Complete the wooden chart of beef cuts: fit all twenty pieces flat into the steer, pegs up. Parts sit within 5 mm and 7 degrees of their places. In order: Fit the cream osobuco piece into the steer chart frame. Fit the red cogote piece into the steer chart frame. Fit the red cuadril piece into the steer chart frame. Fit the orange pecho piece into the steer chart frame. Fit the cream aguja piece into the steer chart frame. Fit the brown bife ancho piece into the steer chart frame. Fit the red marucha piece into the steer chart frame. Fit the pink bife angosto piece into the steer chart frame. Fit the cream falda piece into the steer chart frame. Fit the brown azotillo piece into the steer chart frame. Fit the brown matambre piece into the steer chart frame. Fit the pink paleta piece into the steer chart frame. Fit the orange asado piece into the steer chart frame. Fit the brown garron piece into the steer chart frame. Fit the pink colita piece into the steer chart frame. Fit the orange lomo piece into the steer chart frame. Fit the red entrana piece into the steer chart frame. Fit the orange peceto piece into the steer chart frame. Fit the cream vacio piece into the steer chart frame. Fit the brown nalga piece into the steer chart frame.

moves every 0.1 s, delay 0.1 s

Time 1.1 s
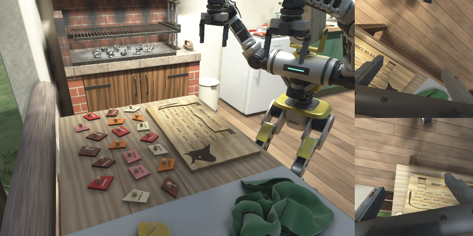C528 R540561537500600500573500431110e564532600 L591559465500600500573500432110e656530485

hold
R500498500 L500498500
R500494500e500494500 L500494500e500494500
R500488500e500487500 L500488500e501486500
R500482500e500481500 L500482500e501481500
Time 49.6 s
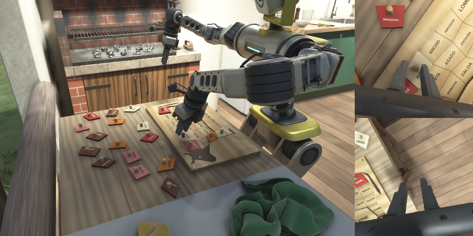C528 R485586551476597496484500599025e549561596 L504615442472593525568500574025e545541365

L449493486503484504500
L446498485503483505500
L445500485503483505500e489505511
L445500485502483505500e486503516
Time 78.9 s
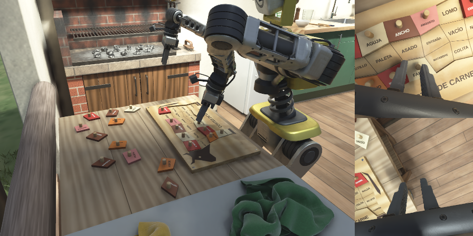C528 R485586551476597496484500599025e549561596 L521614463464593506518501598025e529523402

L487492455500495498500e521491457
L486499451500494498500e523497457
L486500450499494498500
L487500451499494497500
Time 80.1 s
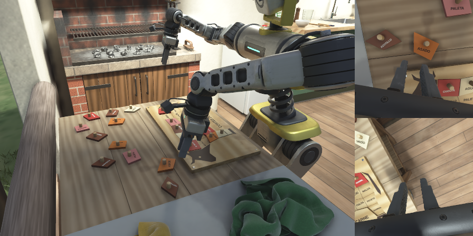C528 R485586551476597496484500599025e549561596 L504610400473596498492500600025e564530354

L489501461500495498500
L491501470500496499500
L494501478500497500500
L496501487
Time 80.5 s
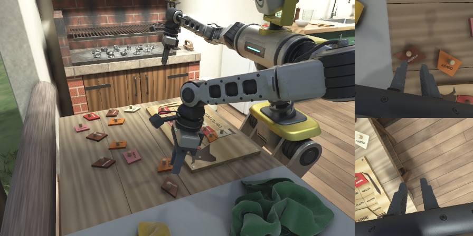C528 R485586551476597496484500599025e549561596 L499611384475597496485500599025e570533350

L498500495
hold
hold
L500500500
L500502500
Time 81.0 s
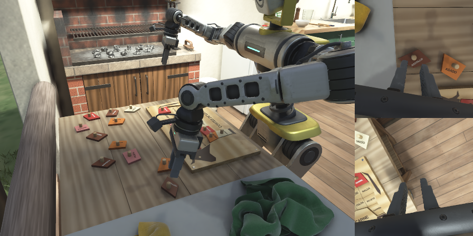C528 R485586551476597496484500599025e549561596 L499611382475597496484500599025e571534350

L498508500
L496516500e494512500
L495520499e493515500
L495521499
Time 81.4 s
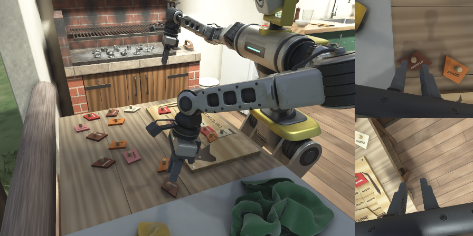C528 R485586551476597496484500599025e549561596 L498615382475597496484500599025e570536350

L495516500
L497512499
L499506499
hold
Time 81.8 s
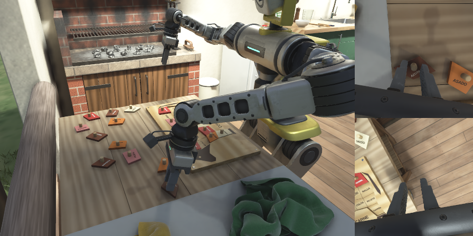C528 R485586551476597496484500599025e549561596 L496622381475597496484500599025e567540350

hold
L500499500500500500483
hold
L500500500
hold
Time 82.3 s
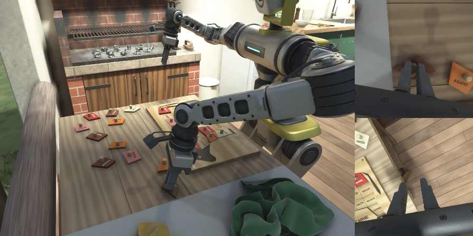C528 R485586551476597496484500599025e549561596 L496622381475597496484500599011e567540350

hold
L500500500500500500497
L500500500500500500497
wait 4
L500490502
L502479505500501499500
L507471514501504499500
L512469524501507499500
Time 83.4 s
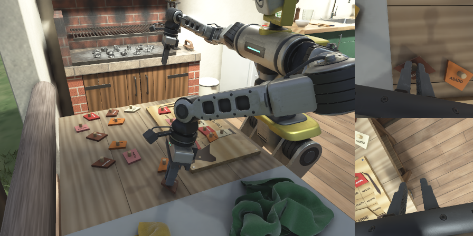C528 R485586551476597496484500599025e549561596 L496617382476597496485500599011e568538350

L517477535501510498500
L521489544502513497500e494489505
L523497548503514496500
L524500548503514496500
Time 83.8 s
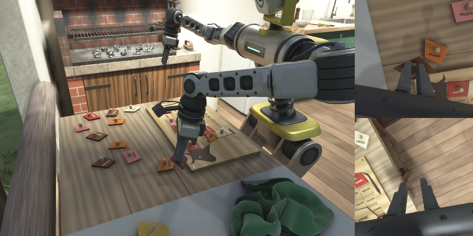C528 R485586551476597496484500599025e549561596 L503608397478597501500499600011e568534351

L524501548502514497500
L523501548502513497500
L523501547502513496500e475494517
L522503545502513496500e473495521
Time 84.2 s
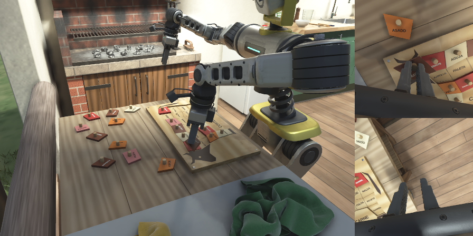C528 R485586551476597496484500599025e549561596 L514608418484598508520495598011e560532356

L518509537501511497500
L514516528501508498500
L507519515501504499500
L502517504
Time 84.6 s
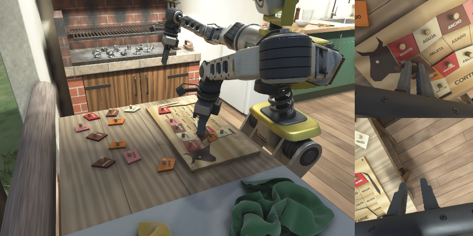C528 R485586551476597496484500599025e549561596 L522612434490599512536492593011e549532364

L500510500
hold
hold
hold
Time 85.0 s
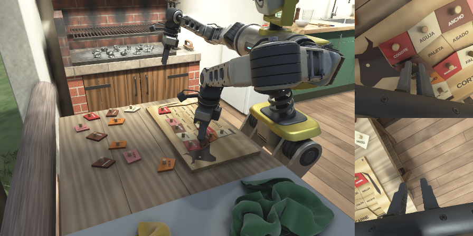C528 R485586551476597496484500599025e549561596 L522616436491599512536492593011e547535365

L499500499
L499502499
L499503499
L498504499
L498503499
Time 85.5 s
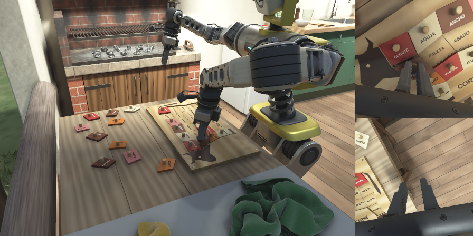C528 R485586551476597496484500599025e549561596 L522617435491599512536492593011e547535365

L498502500
L499502500
L499503500
L500503499499500503500
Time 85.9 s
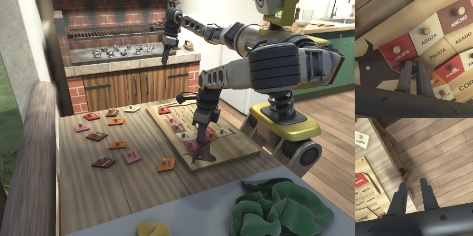C528 R485586551476597496484500599025e549561596 L521618435491599512537492593011e547536365

L501503498498500508500
L501502498497500510500
L501501499498500508500
L501501499499500505500e500498500
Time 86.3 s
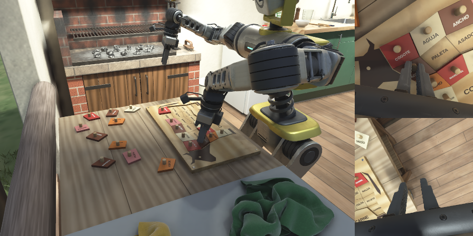C528 R485586551476597496484500599025e549561596 L522619435481598510537498593011e546536365

hold
hold
L501501500499500500514
hold
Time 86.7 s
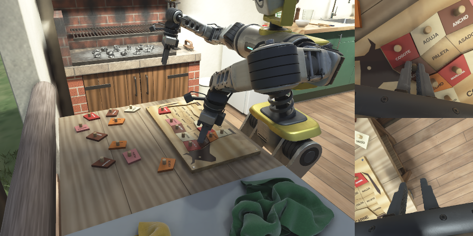C528 R485586551476597496485500599025e549561596 L522620434477597509537500593011e546536365

L500500500500500500500
hold
R499500499 L500499500
R494501494500497500500 L500490499
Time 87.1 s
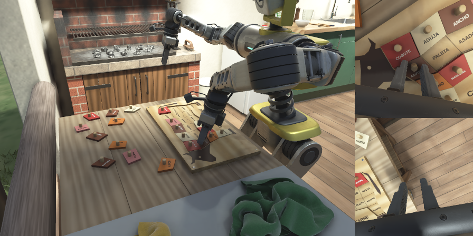C528 R485586551476597496484500599025e549561596 L522620434477597509537501593025e546536365

R487502487500494499500 L500479496500499500500
R478504478500490499500 L501470486500496500500
R471508471501486499500 L502466473500493500500
R468512468501484498500 L502476459500489500500e544489474
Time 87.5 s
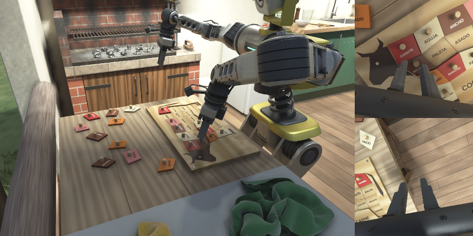C528 R479587546477597494476500597025e543555595 L522612432476597508535501594025e551531362

R466516467501484498500 L504491449500486500500e550500472
R466519467500484498500 L505498445500485499500
R467520467500484498500 L507499445500486499500
R467521467501484499500 L510496446500486500500
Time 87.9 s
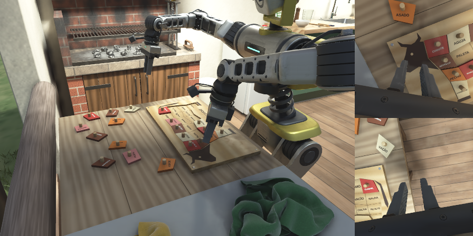C528 R465593532483598491454500589025e526540587 L524605411475597504516500599025e573530350

R467522467501485499500 L512492448500485500500
R467521467501485499500 L514484451499485500500
R467520467501484499500 L515476453499486500500
R467518467501484499500 L518473454499487500500
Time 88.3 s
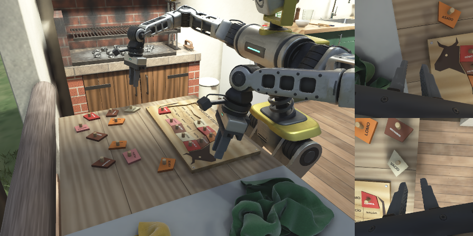C528 R451603518488599489435500576025e509535572 L529601388475597499494500600025e598540344

R467515467501484499500 L520473455500487499500
R470510470501485500500 L522476455500486499500
R474506475501488500500 L524479455499486500500
R480503481501491500500 L524484458499487500500
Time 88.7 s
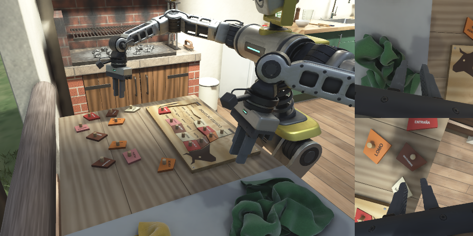C528 R437609504492599489419500558025e496539553 L538590369476597494474499597025e617550346

R486502486501493500500 L521489463499489499500
R493501493 L516494472499491499500
R497501498 L512497480499493500500
L507499489
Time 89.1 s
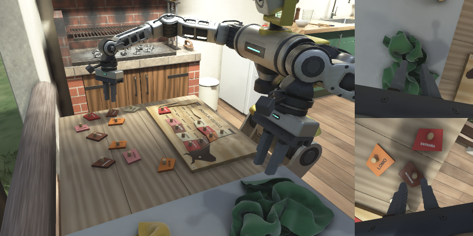C528 R431610498494599490413500550025e492541543 L547585353478597490459500591025e626558349

R500500500
hold
hold
R499508500
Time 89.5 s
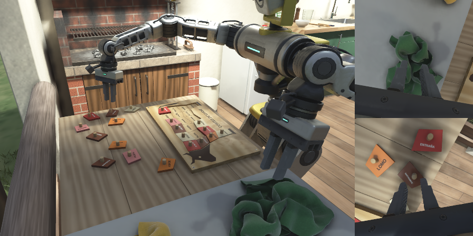C528 R430611498494599490413500550025e492541543 L549585350478597489456500590025e628559350

R499517499
R499522498
R498521498
R498518498
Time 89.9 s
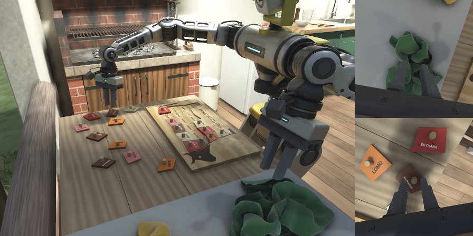C528 R430618497494599490413500550025e492545541 L549585350478597489456500590025e627559350

R499512499
R500506500
hold
R500500500
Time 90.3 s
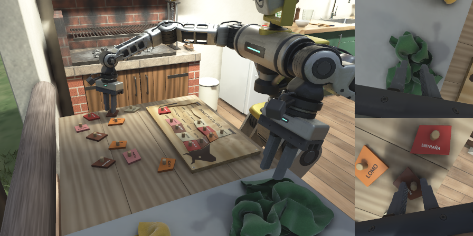C528 R430622497494599489413500550025e491548540 L549585350478597489456500590025e627559350

R500500500500500500482
hold
R500500500
hold
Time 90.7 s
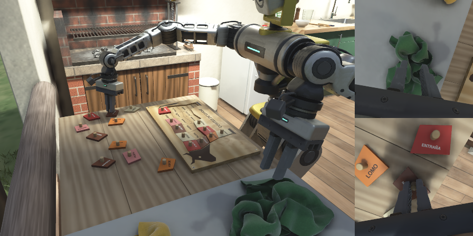C528 R430622497494599490413500550011e491548540 L549585350478597489456500590025e627559350

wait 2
R502489500
R506478499500499500500
R516469497500497500500
R529467494500494499500e509474520
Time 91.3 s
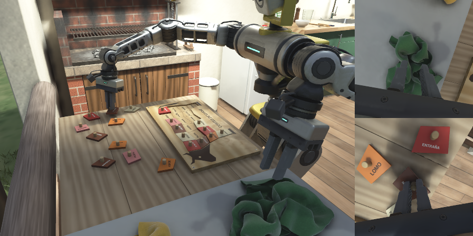C528 R431618496493599489413499549011e492545542 L549585350478597489456500590025e627559350

R541477492500492500500
R550490490500491500500
R554498490500490499500
R554500490500489499500
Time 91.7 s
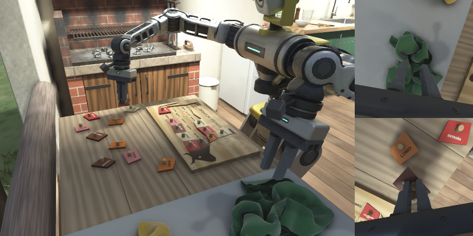C528 R447608493494599489408499539011e496536552 L549585350478597489456500590025e627559350

R554501490500489499500
R554501489500490499500
R554500489500490500500e505493506
R554500489500490500500e504492504
